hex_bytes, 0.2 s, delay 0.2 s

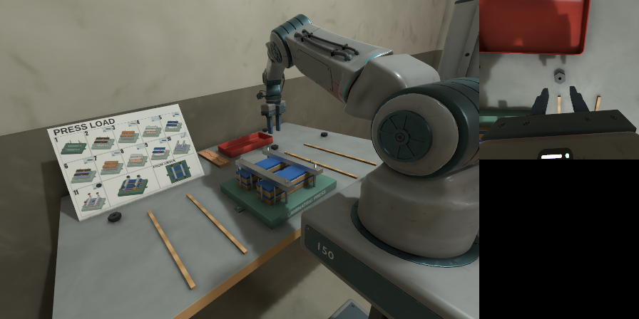R 126 306 953, 0 100 -2, 75 1 66, 42. Base. Camera 404, -4 42 91, 99 10 0

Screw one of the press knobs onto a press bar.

80180485E8008008009F4800800800
